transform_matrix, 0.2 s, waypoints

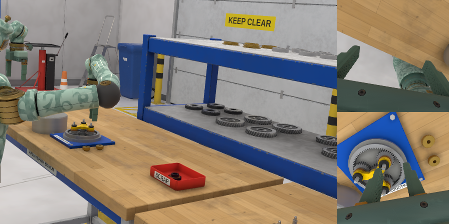R 514 -204 110, 0 1 -100, -48 -88 -1, 35. L 510 338 198, 0 0 -100, 0 -100 0, 110. Base. Camera -782 -1636 537, 76 62 -19, 64 -76 9
right matrix: 0.880 -0.476 -0.004 0.514 -0.476 -0.880 0.009 -0.204 -0.007 -0.006 -1.000 0.110; gripper: 0.035
left matrix: 1.000 0.000 -0.004 0.510 0.000 -1.000 0.005 0.338 -0.004 -0.005 -1.000 0.198; gripper: 0.110
base: 0.000 0.000 0.000

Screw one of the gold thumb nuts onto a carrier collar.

right matrix: 0.998 -0.069 -0.007 0.502 -0.069 -0.998 0.006 -0.236 -0.007 -0.005 -1.000 0.090; gripper: 0.040
left matrix: 1.000 0.001 0.000 0.511 0.001 -1.000 0.000 0.338 0.000 0.000 -1.000 0.198
base: 0.000 0.000 0.001
